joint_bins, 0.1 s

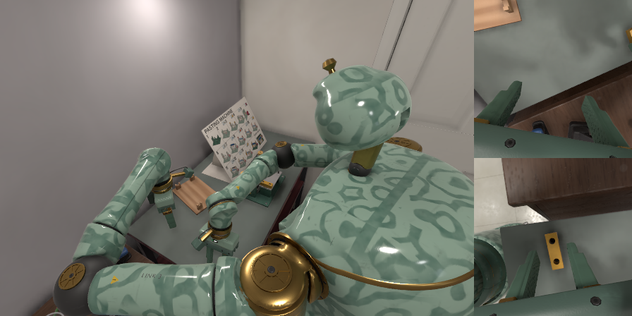R joints 85 -15 -94 85 -125 85 -39, 317 214 846, -13 28 -95, 91 41 0, 37. L joints 94 51 -77 106 129 -122 -15, 498 252 952, 1 0 -100, -93 36 0, 80. Torso joints 262. Base. Camera 4 371 1514, 62 -50 -61, -65 -76 -3

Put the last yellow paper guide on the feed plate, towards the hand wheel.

125 128 126 126 127 125 128 87 128 128 128 128 128 128 128 186 128 128 128 128
